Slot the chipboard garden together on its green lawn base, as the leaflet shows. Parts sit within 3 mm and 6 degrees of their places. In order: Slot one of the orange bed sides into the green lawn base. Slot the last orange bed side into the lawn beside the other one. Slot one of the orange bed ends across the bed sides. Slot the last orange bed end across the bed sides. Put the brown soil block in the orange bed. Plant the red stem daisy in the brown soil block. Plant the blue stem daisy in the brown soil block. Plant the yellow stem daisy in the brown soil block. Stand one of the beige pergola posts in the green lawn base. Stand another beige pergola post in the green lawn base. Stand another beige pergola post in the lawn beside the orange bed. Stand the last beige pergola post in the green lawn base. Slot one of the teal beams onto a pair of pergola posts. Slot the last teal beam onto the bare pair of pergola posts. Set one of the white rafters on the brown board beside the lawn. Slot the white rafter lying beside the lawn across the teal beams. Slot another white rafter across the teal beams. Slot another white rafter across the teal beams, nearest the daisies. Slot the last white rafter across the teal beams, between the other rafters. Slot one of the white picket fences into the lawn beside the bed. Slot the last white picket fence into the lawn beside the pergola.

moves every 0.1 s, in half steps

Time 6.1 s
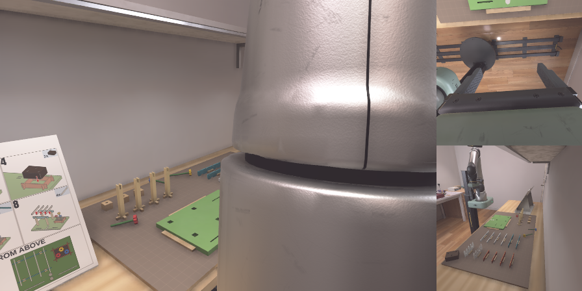C516 R541548379500600500561500579110e519449301

hold
B500498502
B500492508
B500484515
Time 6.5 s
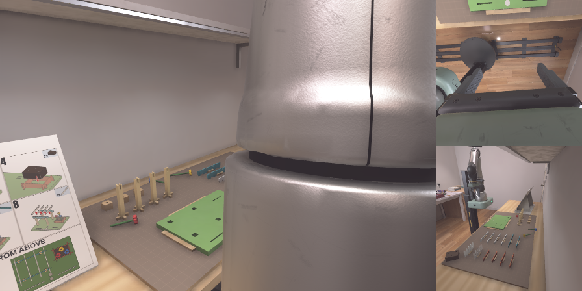C516 R540548381500600500559500580110e519449302

B499476523
B498469531
B498462538
B496455543
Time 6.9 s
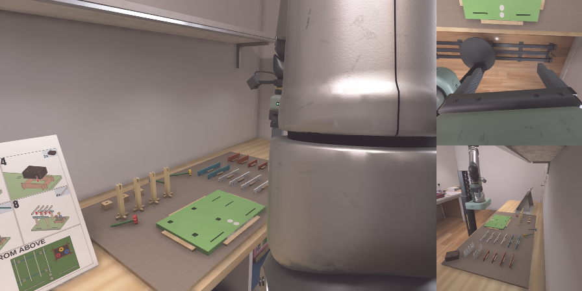C516 R538548394500600500551500586110e525449312

B493450548
B491444553
B488440558
B485437561
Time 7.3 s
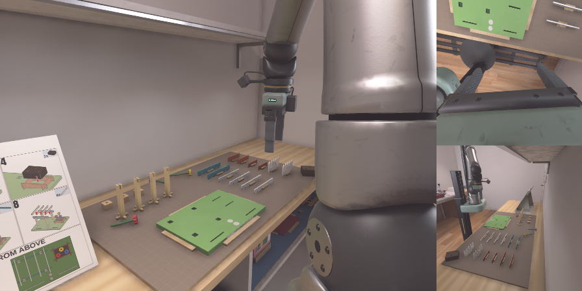C516 R536548413500600500536500593110e535449330

B481435563
B477435563
B474436564
B472438563
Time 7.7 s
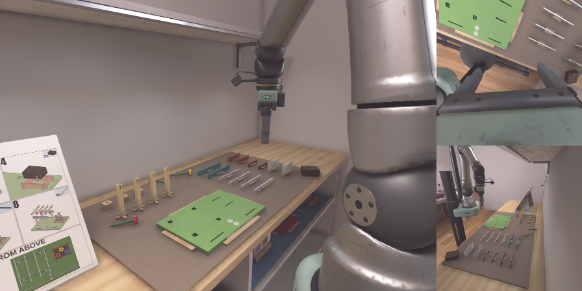C516 R533548432500600500517500599110e549449351

B470441562
B468446559
B467451556
B468456551
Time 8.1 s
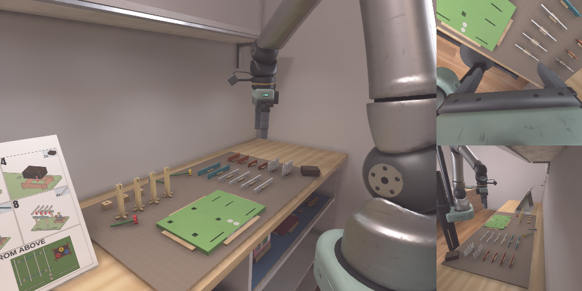C516 R533548446500600500499500600110e562449369

B471462546
B473468540
B477474534
B481480527
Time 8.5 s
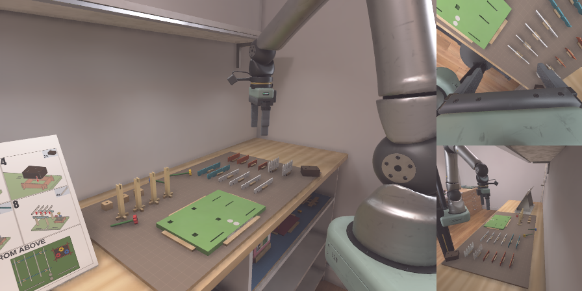C516 R532548453500600500487500599110e571449382

B486487520
B491492513
hold
hold
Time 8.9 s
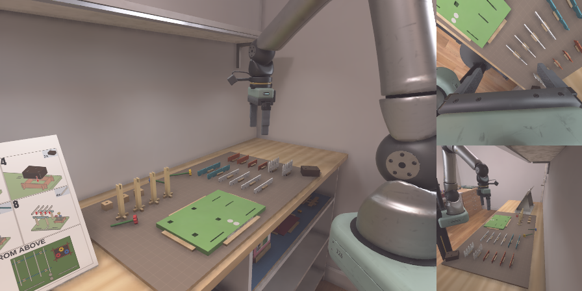C516 R532548454500600500484500599110e574449385

hold
hold
hold
hold
R500506513500496500500
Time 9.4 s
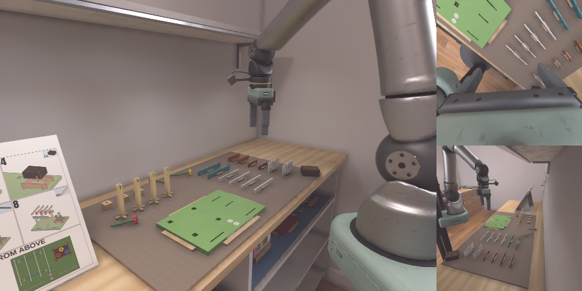C516 R532548454500600500484500599110e574449385

R498512530500492500500
R496526554500486500500
R497538576500478500460
R495548591500474500460
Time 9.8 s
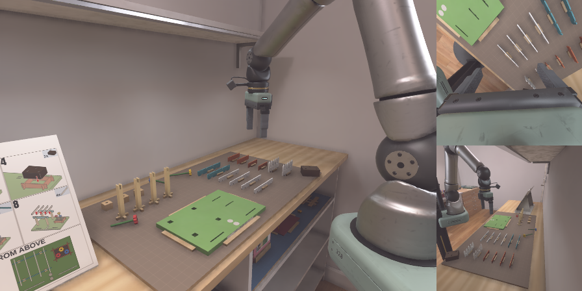C516 R532553466500600500473500596100e569453395

R494554596500472500460
R495554598501472502460
R495554601501472502463
R497554599503472500500
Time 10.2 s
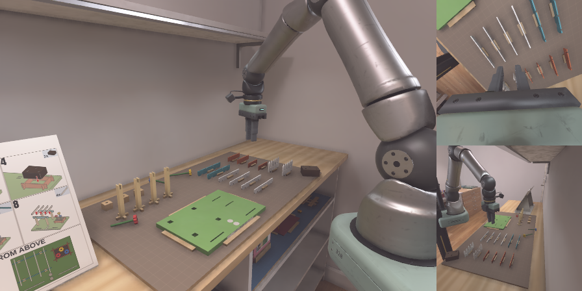C516 R531565487500600499453501589023e562464414

R494556599502472499500
R494556599500472500500
R495556598501472502500
R496554595501472502500
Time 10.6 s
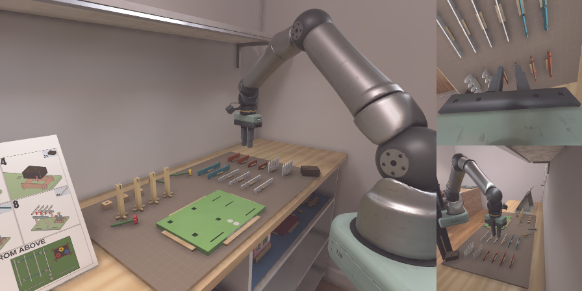C516 R529578509500600499435501576023e559481433

R494552593503474500500
R495548581503478500500
R497538561501482502500
R498528540500490500500
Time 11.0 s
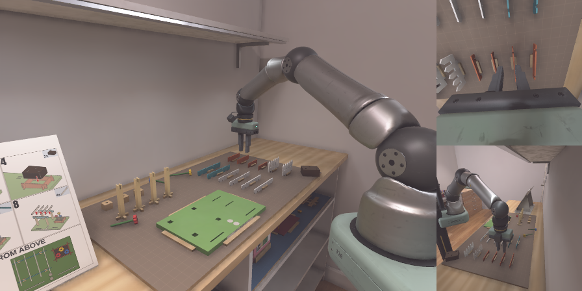C516 R529588526500600499423500564023e559501446

R498520520502496499500
hold
R500502500
hold
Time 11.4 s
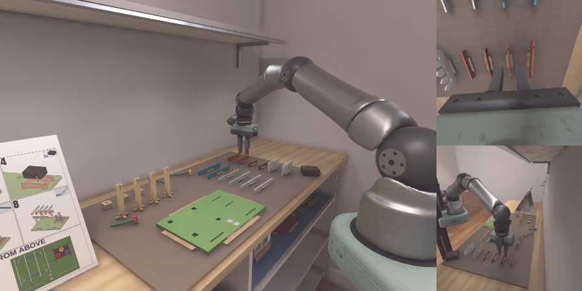C516 R528591528500600500422500563023e558505447

hold
R497516500
R496532498
R497534500
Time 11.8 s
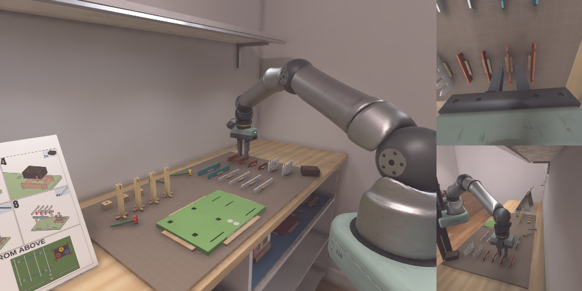C516 R528595528500600500422500563023e558507448

R500524500
R500514500
R500506500500500500478
hold
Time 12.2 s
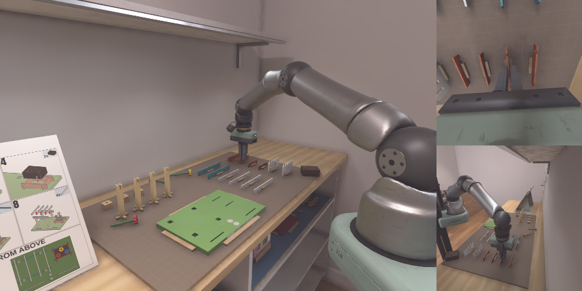C516 R528598528500600500422500563002e557509448

hold
hold
R500498500
R500486500
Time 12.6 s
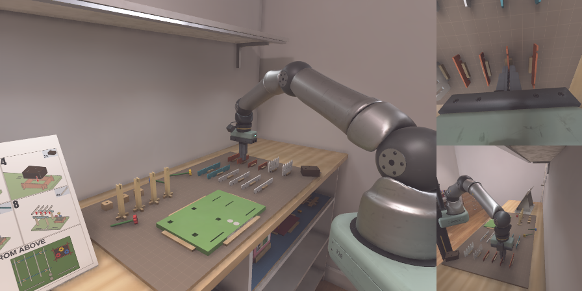C516 R528597528500600500422500563002e557509448

R500470500
R500450500
R498440497
R494454479
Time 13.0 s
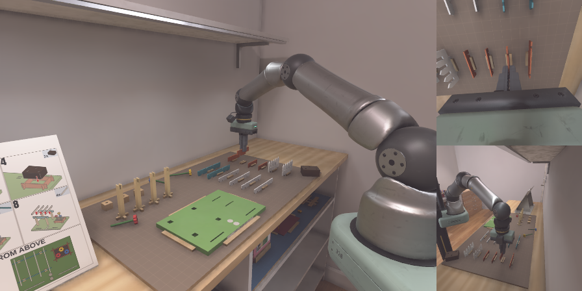C516 R528586528500600500422500563002e558504447

R488476459
R477490432
R471496408
R466498395
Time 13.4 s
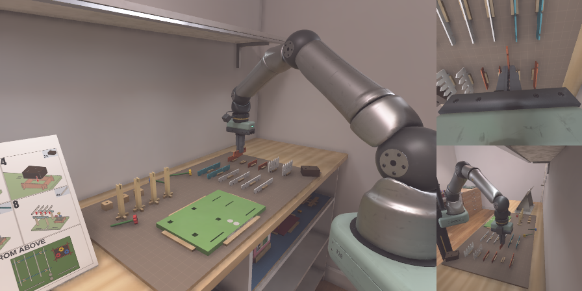C516 R522585511500600501422500563002e557489438

R466498392498500501500
R465500390
R468502391
R466502392
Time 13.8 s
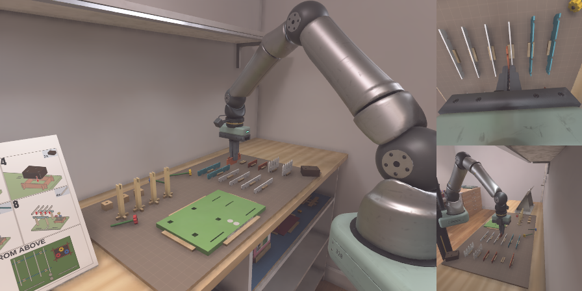C516 R515585487500600500422500563002e554476425

R466502392
R465504390
R465504390
R466506392
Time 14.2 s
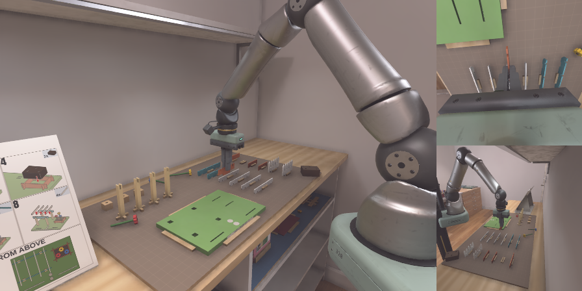C516 R507585463500600500422500563002e552467413

R467508394
R468512401
R471514411
R478518433
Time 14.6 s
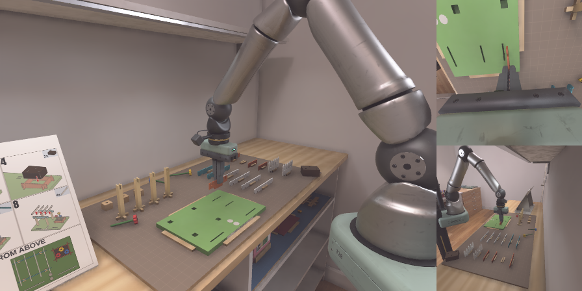C516 R500588442500600500422500563002e548464403

R485522456
R493526478
R499524493
R500514500
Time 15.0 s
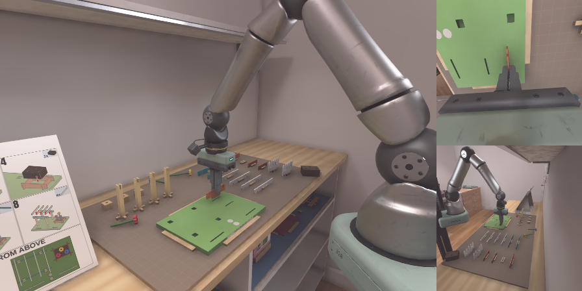C516 R499593438500600500422500563002e545465402

hold
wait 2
R501500502
R503502500
R502510499
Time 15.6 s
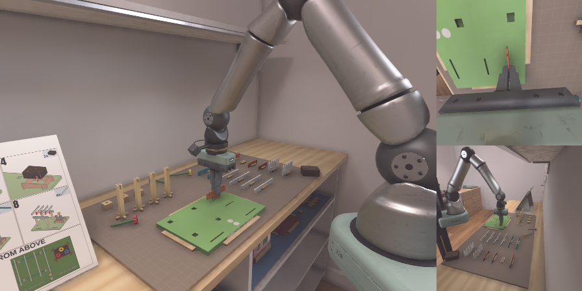C516 R499594438500600500422500563002e545465402

R500518500
R500518500
R500516500
R500514500
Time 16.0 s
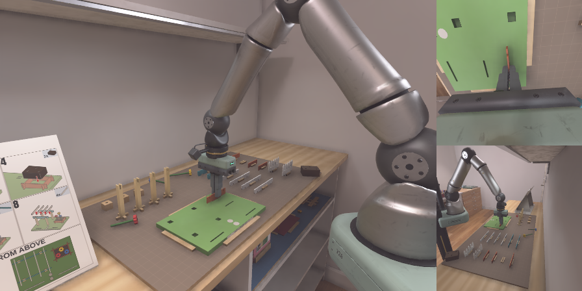C516 R500597438500600500422500563002e543467403

hold
hold
R500500500
hold
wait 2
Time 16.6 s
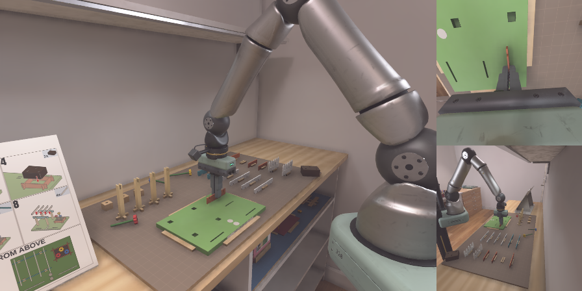C516 R499597437500600500422500563002e543467403

R500500500500500500520
hold
hold
hold
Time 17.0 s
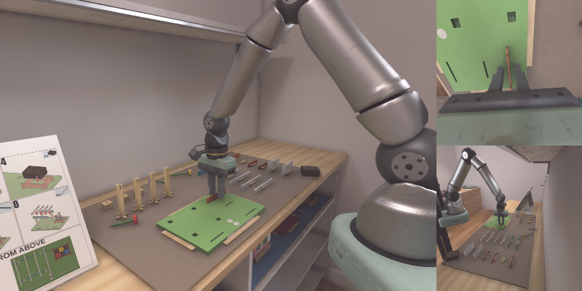C516 R499597437500600500422500563022e543467403

R500496500
R500486500
R501476507
R501470524
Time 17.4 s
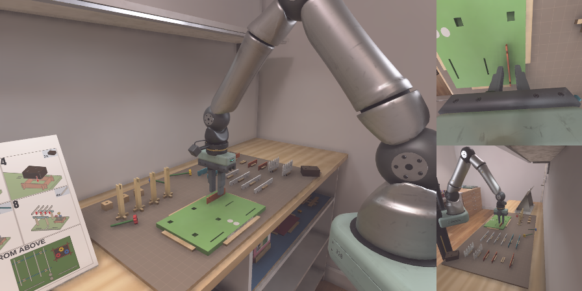C516 R500593439500600500422500563022e545465403

R501472550
R504478583
R507484606
R507490616
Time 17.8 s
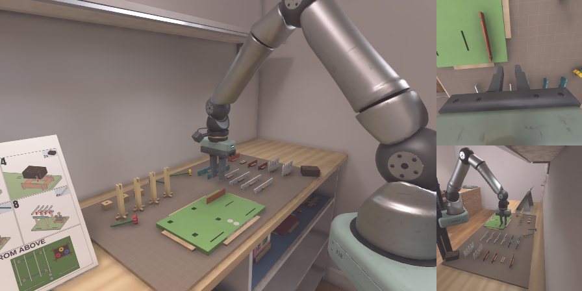C516 R501588458500600500422500563022e547468409

R507494619
R507496619
R507498619
R507498619
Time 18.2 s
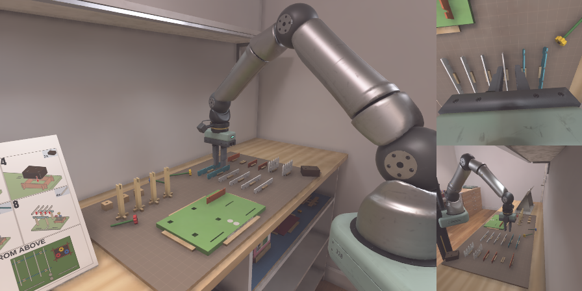C516 R502588484500600499422500563022e548478423

R507500619
R506502617
R505506610
R506506595
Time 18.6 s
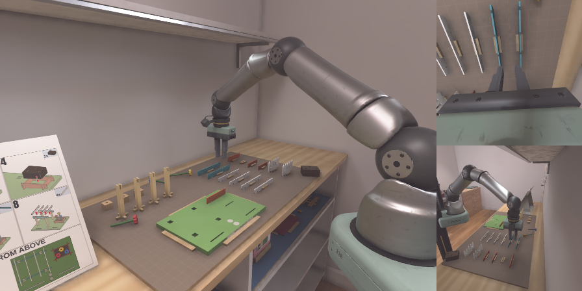C516 R504588509500600499422501563022e547494436

R504506573
R500508548
R500508526
R500504510
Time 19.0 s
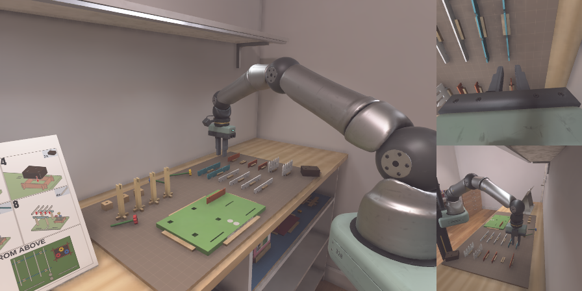C516 R504590518500600499422500563022e547506443

hold
hold
hold
B495495500
B484485500
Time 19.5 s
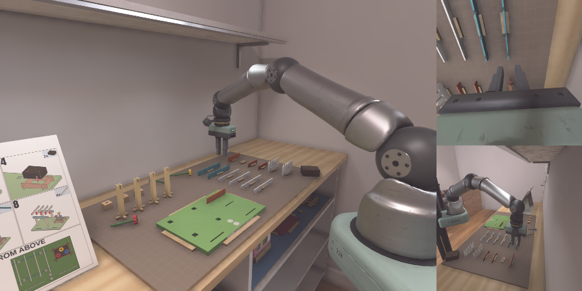C516 R505590520500600500422500563022e547506443

B473475500
B467470499
B468471499
B476478500
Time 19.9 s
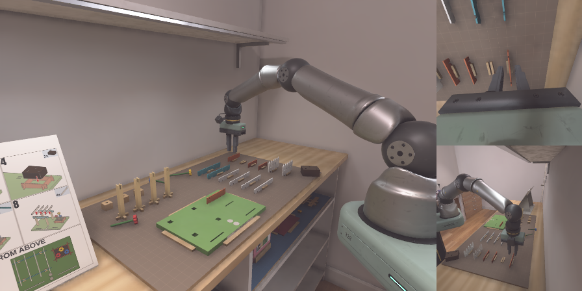C516 R517590535500600500422500563022e558506457

B488489500
hold
hold
hold
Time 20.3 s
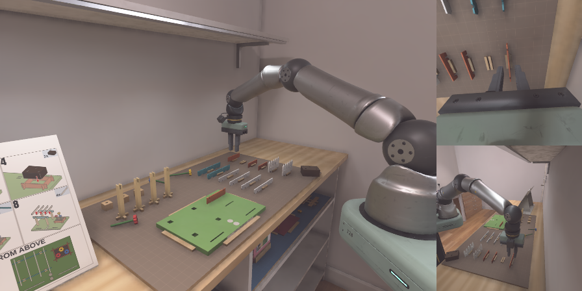C516 R518590536500600500422500563022e561506461

hold
hold
R500518500
R500536500
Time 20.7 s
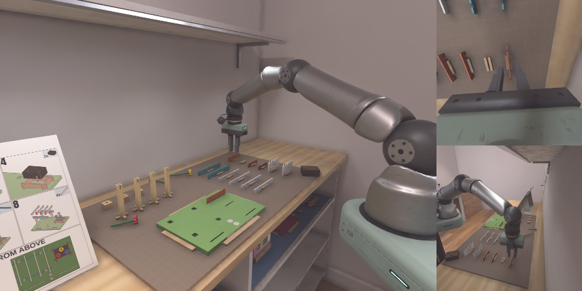C516 R518592536500600500422500563022e561507461

R500538500
R500528500
R500516500
R500506500500500500478
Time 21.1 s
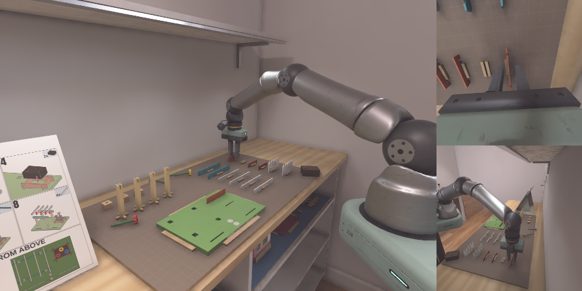C516 R518598536500600500422500563022e560510462

hold
hold
hold
R500498500
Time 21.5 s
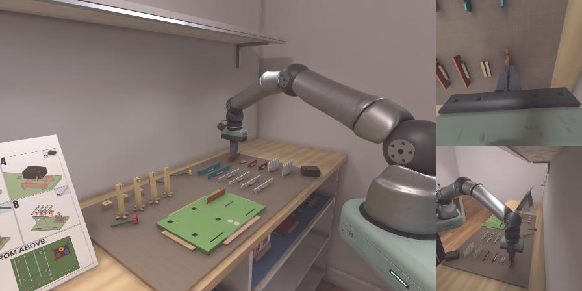C516 R518598536500600500422500563002e560510462

R500484500
R500466500
R500448500
R499440496
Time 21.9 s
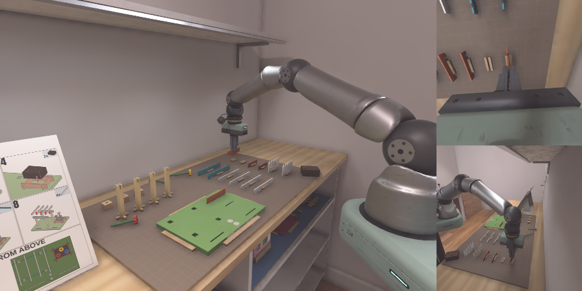C516 R518589536500600500422500563002e561506461

R497454474
R495476445
R493486414
R491490392
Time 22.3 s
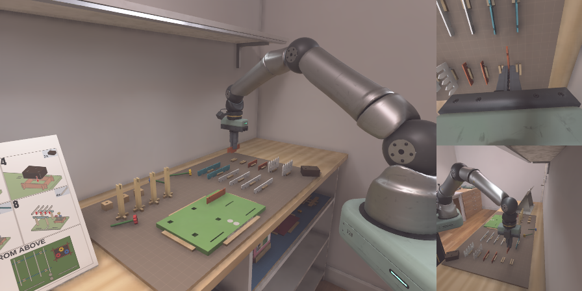C516 R517584522500600500422500563002e562492453

R490492381
R491494379
R491496379
R489496379
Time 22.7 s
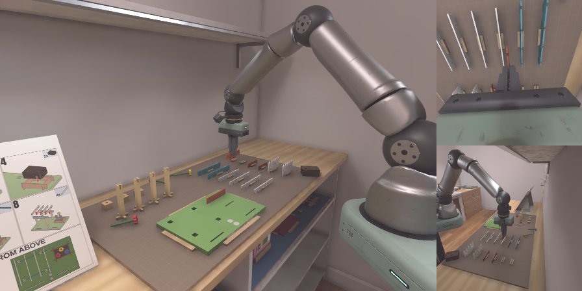C516 R515582495499600500422499563002e563475438

R489498379
R490500381
R491502379
R491502379
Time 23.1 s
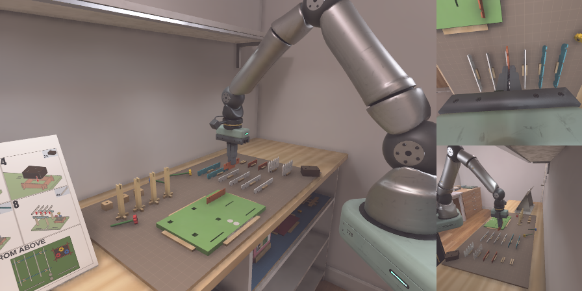C516 R513582468500600500422500563002e563465425

R490504381
R488508382
R488514382
R489522386
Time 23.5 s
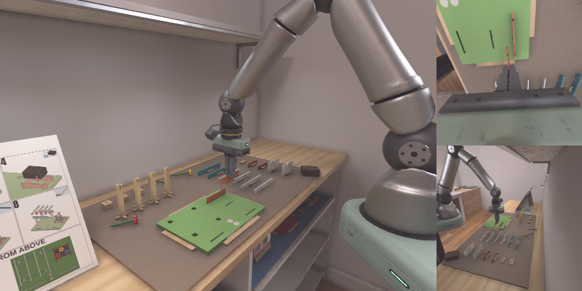C516 R510585442500600500422500563002e563460412

R493530407
R495536432
R499536463
R499528486
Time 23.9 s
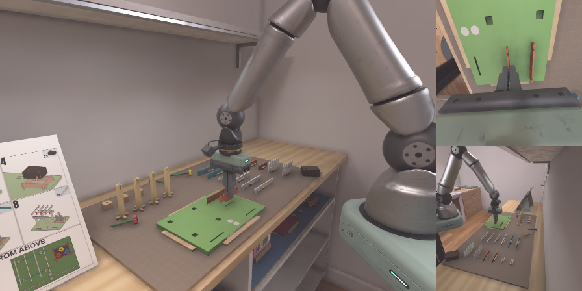C516 R509592429500600500422500563002e559460408

R500516500
hold
hold
hold
R500508500
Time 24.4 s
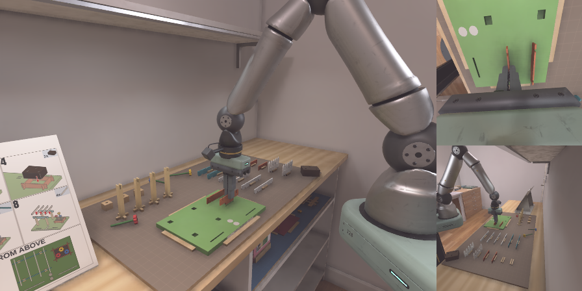C516 R509594430500600500422500563002e557461409

R500518500
R500522500
R500518500
R500512500
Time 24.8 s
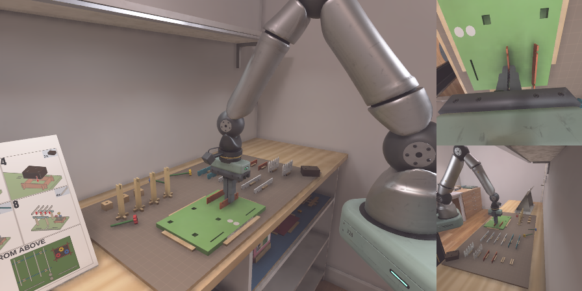C516 R509597430500600500422500563002e555463410

hold
hold
R500500500
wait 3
R500500500500500500520
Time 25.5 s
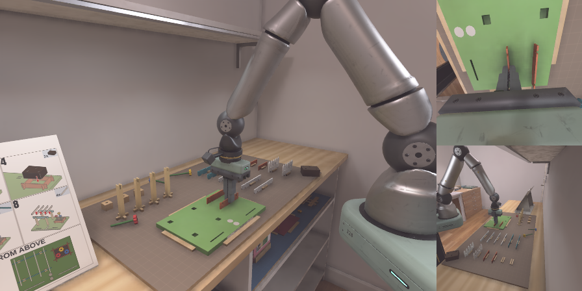C516 R509597430500600500422500563002e555463410

hold
hold
hold
R500496500
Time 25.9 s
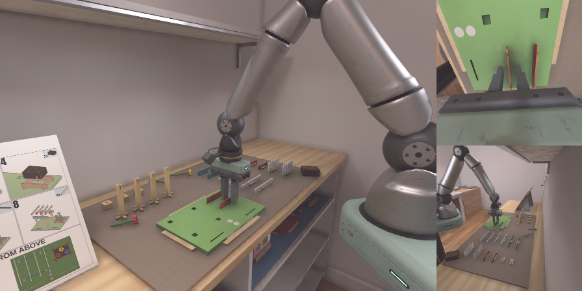C516 R509597430500600500422500563022e555463410

R500488500
R503480508
R514472530
R526470556
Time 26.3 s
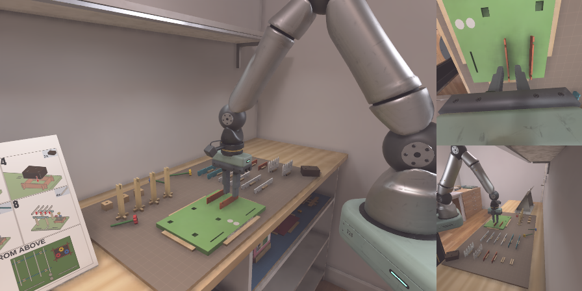C516 R511592434500600500422500563022e559461410

R538472580
R544476598
R547480605
R549482607
